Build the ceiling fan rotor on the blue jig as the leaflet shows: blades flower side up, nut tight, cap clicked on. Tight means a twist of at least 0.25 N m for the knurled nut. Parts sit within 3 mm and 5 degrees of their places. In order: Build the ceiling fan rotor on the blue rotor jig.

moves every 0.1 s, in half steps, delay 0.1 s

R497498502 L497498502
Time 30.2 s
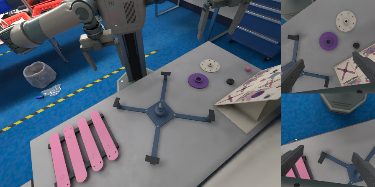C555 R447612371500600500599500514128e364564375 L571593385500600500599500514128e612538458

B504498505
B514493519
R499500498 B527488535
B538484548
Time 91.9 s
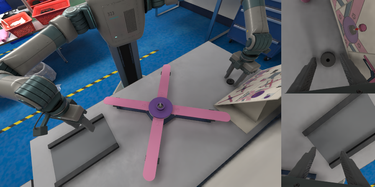C555 R425630300500600500402500522064e350580338 L617670378500600500536500407062e618570457

hold
L498498501500500500460
L498498501500500500460
L498498501500500500460
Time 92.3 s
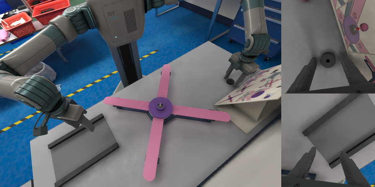C555 R424630300500600500402500522064e350580338 L617670378500600500536500407054e618570457

L499496503500500500490
L499496503500500500490
L499496503500500500490
L498498501
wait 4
L498484501
L498468501
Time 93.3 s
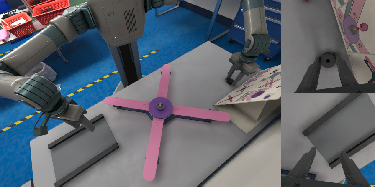C555 R425630300500600500402500522064e350580338 L617670378500600500536500407039e618570457

L498438501
L490412499
L464392488e493452497
L433388474e488444477
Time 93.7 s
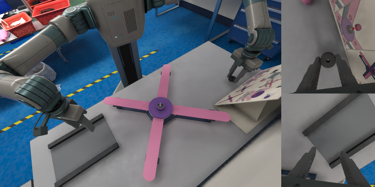C555 R425630300500600500402500522064e350580338 L617661378500600500536500407039e618567459

L400402460e482446454
L377422451e476452434
L363442446501498502500e470458417
L359456444e465462409
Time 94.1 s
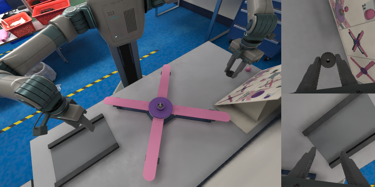C555 R424630300500600500402500522064e350580338 L602644372500600500536499407039e616557454

L355470442e457466401
L352482441
L352492441
L352498441
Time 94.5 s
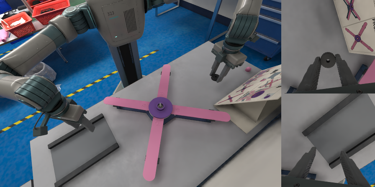C555 R424630300500600500402500522064e350580338 L574638360500600500537500407039e606550433

L352502441
L353504443
L353502443498498501500e415492391
L353502443e403490391
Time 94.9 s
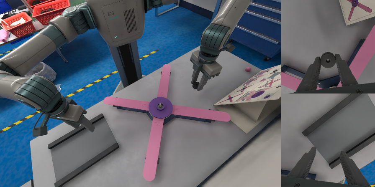C555 R424630300500600500402500522064e350580338 L548639349500600500537500407039e594548413

L352502441e396494396
L355504442e395506401
L368502447
L388502456
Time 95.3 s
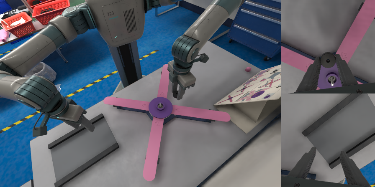C555 R424630300500600500402500522064e350580338 L525639339500600500538500408039e580547400

L418500470
L446500483
L473498491
hold
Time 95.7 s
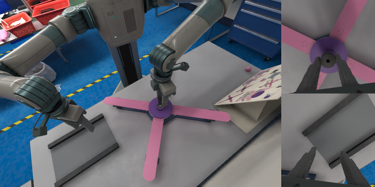C555 R424630299500600500402500522064e350579338 L508640333500600500538500408039e567548390

hold
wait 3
L502498503
L503500505
hold
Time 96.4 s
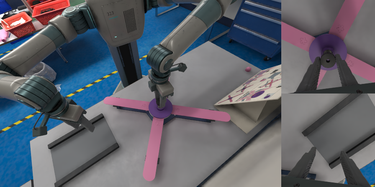C555 R424630300500600500402500522064e350579338 L507640332500600500538500407039e566548389

hold
hold
L501502502
L501508502
L501516502
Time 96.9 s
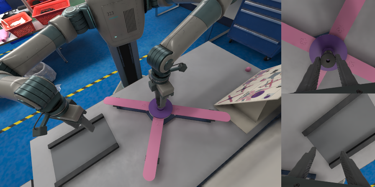C555 R424630300500600500402500522064e350579338 L507640332500600500538500407039e566549389

L502520503
L502524503
L499524503
L499522503
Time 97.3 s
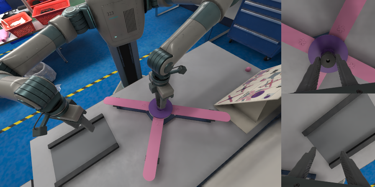C555 R424630300500600500402500522064e350579338 L507644332500600500538500407039e566551389

L501516502
hold
hold
L502500503
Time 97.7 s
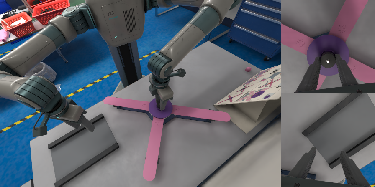C555 R424630300500600500402500522064e350579338 L507647332500600500538500407039e566552388

hold
hold
L502500503500546500500
L501500502500590500500
L501500502500624500500
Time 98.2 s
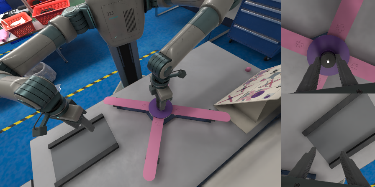C555 R424630300500600500402500522064e350579338 L507647332500600500516500401039e567554388

L501500502500632500500
L501500502500634500500
L501500502500634500500e503520498
L501500502500636500500
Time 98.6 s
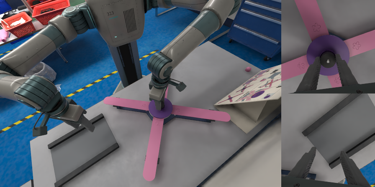C555 R424630300500600500402500522064e350579338 L507647332500600500448500414039e568557388

L501500502500636500500
L501500502498634501500
L501500502498634501500
L501500502500634500500
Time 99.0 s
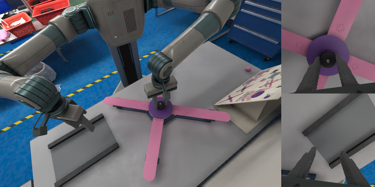C555 R424630300500600500402500522064e350580338 L507647332500600500402500480039e569560388

L501500502500636500500
L501500502500636500500e502516499
L501500502500636500500
L501500502500634500500
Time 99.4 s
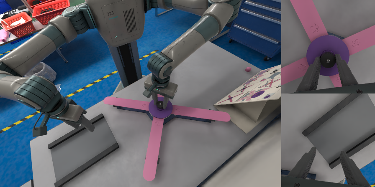C555 R424630300500600500402500522064e350580338 L507647332500600500419500558039e570563388

L501500502500634500500
L499500503500634500500
L499500503500634500500
L499500503500634500500e498514497
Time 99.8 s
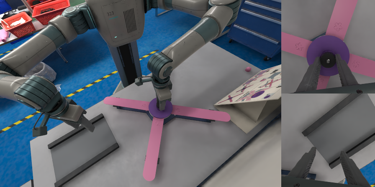C555 R424630300500600500402500522064e350580338 L507647332500600500497500600039e571566388

L499500503500636500500
L499500503500636500500
L499500503500636500500
L499500503500634500500
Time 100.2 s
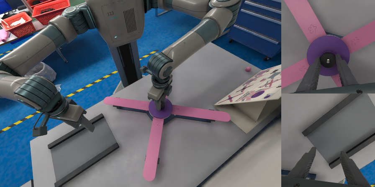C555 R424630300500600500402500522064e350580338 L507647332500600500564500577039e571568388

L499500503500634500500e495506496
L499500503500634500500
L499500503500634500500
L501500504500636500500
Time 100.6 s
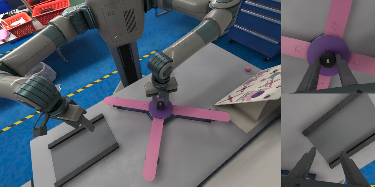C555 R424630300500600500402500522064e350580338 L507647332500600500600500496039e571569388

L501500504500628500500
L502500503500590500500
hold
hold
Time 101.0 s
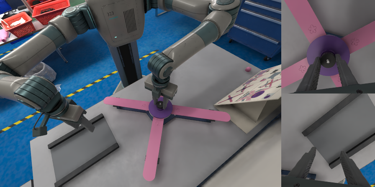C555 R424630300500600500402500522064e350580338 L507647332500600500581500441039e572571388

hold
hold
L502500503500502500513
hold
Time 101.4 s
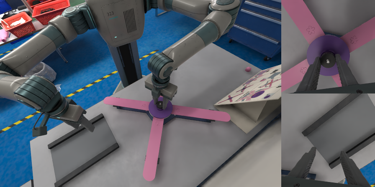C555 R424630300500600500402500522064e350580338 L507648332500600500580500440051e572571388

hold
L499498503
L499498503500492500500
L499498503500454500500
L499498503500412500500
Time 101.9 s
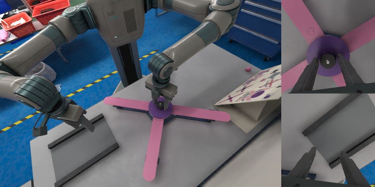C555 R424630300500600500402500522064e350580338 L507648332500600500580500441052e572571388

L501498502500382500500e492490495
L501498502500370500500
L501496502500368500500
L501496502500366500500
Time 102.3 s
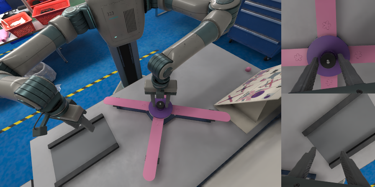C555 R424630300500600500402500522064e350580338 L507648332500600500600500508052e571569388

L502498503500366500500
L502498503500368500500
L501498504500368500500e493488497
L499498503500368500500
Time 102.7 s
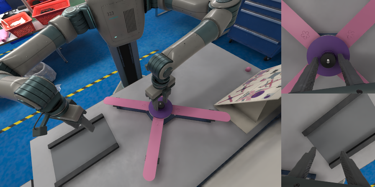C555 R424630300500600500402500522064e350580338 L507648332500600500570500571052e571568388

L499498503500366500500
L501496502500366500500
L501498502500368500500
L501498502500368500500
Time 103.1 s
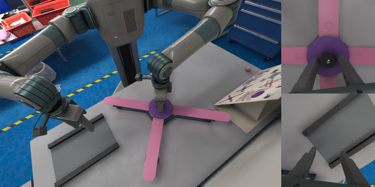C555 R424630300500600500402500522064e350580338 L507648332500600501486499599052e570566388

L501498504498368501500
L501498504497366499500
L501498504499366498500e494484499
L501498502500366500500
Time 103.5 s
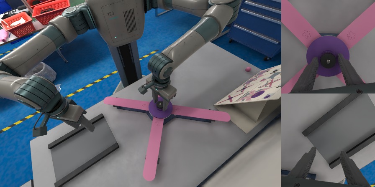C555 R424630300500600500402500522064e350580338 L507648332500600500425500567052e570564388

L501496502500368500500
L501498502500368500500
L501498502500368500500e492484498
L499498503500366500500
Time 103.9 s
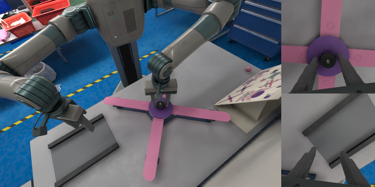C555 R424630300500600500402500522064e350579338 L507648332500600500402500482052e569561388

L499496503500366500500
L501498504500368500500
L502498503500368500500
L502498503499368498500
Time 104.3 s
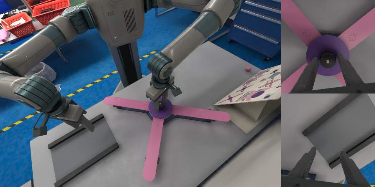C555 R424630300500600500402500522064e350580338 L507647332500600500438500422052e568558388

L501496502499366498500e486478497
L499496503500374500500
L501498502500412500500
L501498502500456500500
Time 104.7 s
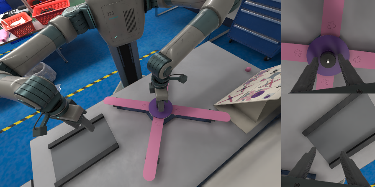C555 R424630300500600500402500522064e350579338 L507647332500600500521500402052e566553388

L502500503500486500500
L502498503500498500460
L502498503500500500460
L499498503500500500460
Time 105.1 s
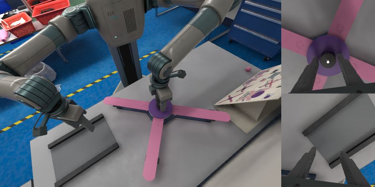C555 R424630300500600500402500522064e350580338 L507647332500600500532500405052e566553388

L499498503
hold
L501498502498500501460
L501498502498508501500
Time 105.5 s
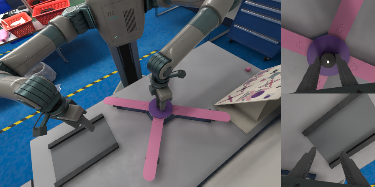C555 R424630300500600500402500522064e350580338 L507647332500600500532500405039e566553388

L501498502500546500500
L501498502500588500500
L501498502500618500500
L501498502500630500500
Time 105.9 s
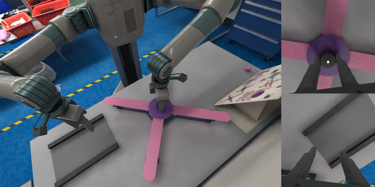C555 R424630300500600500402500522064e350580338 L507647332500600500490500401039e567556388

L501498502500634500500e507522500
L501498502500634500500
L501498502500634500500
L501498502500634500500
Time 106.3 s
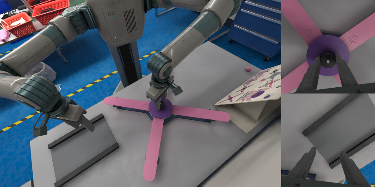C555 R424630300500600500402500522064e350580338 L507647332500600500421500439039e569559388

L501498502500634500500
L501498502500634500500e501516497
L501498502500634500500
L501498502500634500500
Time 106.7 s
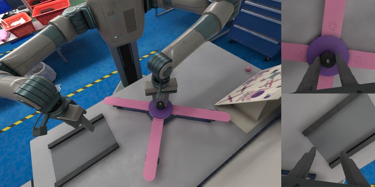C555 R424630300500600500402500522064e350580338 L507647332500600500401500516039e570562388

L501498502500634500500
L501498502500636500500
L501498502500636500500
L501498502500634500500
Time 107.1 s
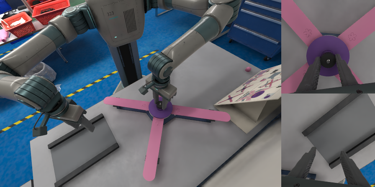C555 R424630300500600500402500522064e350580338 L507648332500600500445500583039e570565388

L501498502500634500500e499508498
L499498503500634500500
L499498503500634500500
L499498503500634500500
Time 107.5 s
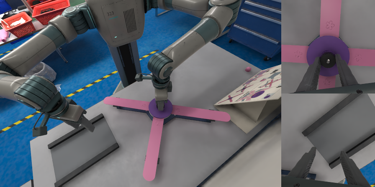C555 R424630300500600500402500522064e350580338 L507648332500600500513500599039e571566388

L499498503500634500500
L499498503500634500500
L499498503500634500500
L501498502500634500500
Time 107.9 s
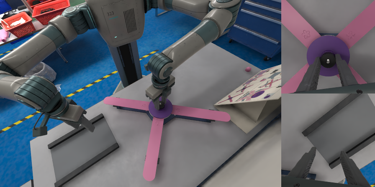C555 R424630300500600500402500522064e350580338 L507648332500600500581500559039e571568388

L501498502500634500500e495506496
L501498502500634500500
L501498502500634500500
L501498502500628500500
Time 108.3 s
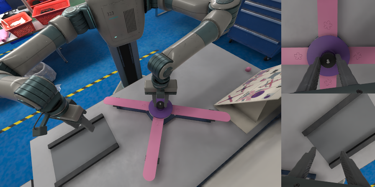C555 R424630300500600500402500522064e350580338 L507648332500600500598500481039e571570388

L501498502500590500500
hold
hold
L501498502500504500500
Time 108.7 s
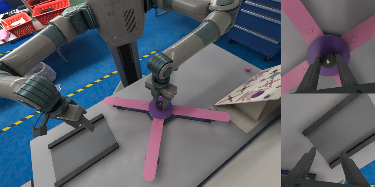C555 R424630300500600500402500522064e350580338 L507648332500600500577500437039e571571388

hold
hold
L501498502500498500513
hold
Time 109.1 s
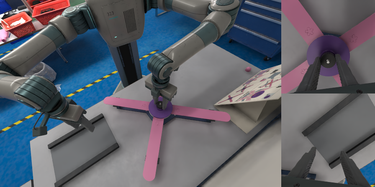C555 R424630300500600500402500522064e350580338 L507648332500600500577500436041e571571388

hold
L501500504
L501500504500492500500
L501498504500456500500
L501498504500412500500
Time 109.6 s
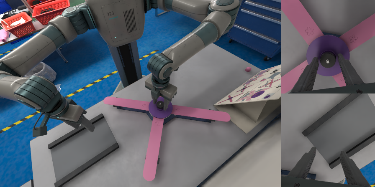C555 R424630300500600500402500522064e350580338 L507648332500600500579500439052e571571388

L501498502500380500500e497490499
L501498502500368500500
L501498502499366498500
L501498504499366498500
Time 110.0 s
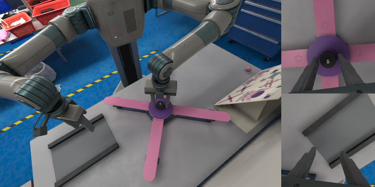C555 R424630300500600500402500522064e350580338 L507648332500600501600500505052e571569388

L501498504500366500500
L502498503498366501500
L501498502498366501500
L501498502500366500500e497492499
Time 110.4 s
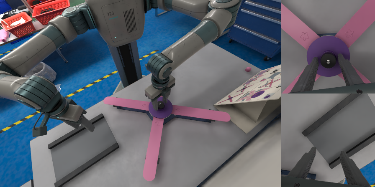C555 R424630300500600500402500522064e350580338 L507648332500600500565500576052e571568388

L499498503500366500500
L499498503500366500500
L499498503500366500500
L502498503500366500500e498488501
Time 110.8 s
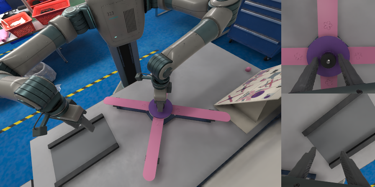C555 R424630300500600500402500522064e350580338 L507648332500600501489499599052e570566388

L502498503500366500500
L501498502498366501500
L499498503500366500500
L501498502499366498500
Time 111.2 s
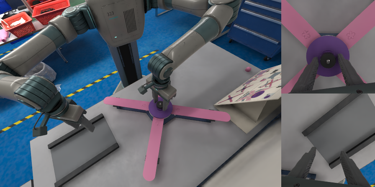C555 R424630300500600500402500522064e350580338 L507648332500600500420499560052e570564388

L501496502499366498500
L501496502499366498500e492482498
L501498504500366500500
L501498504500366500500
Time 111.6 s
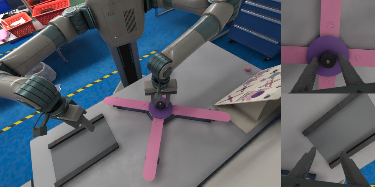C555 R424630300500600500402500522064e350580338 L507648332500600500400500493052e569562388

L499498503498366501500
L501498502500366500500
L501498502500366500500e489480498
L501498502500366500500
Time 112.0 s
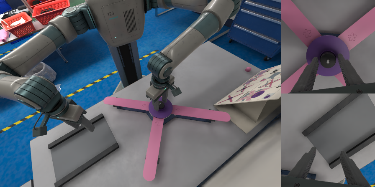C555 R424630300500600500402500522064e350580338 L507648332500600500446500416052e568558388

L502498503500366500500
L502498503500372500500
L502498503500410500500
hold
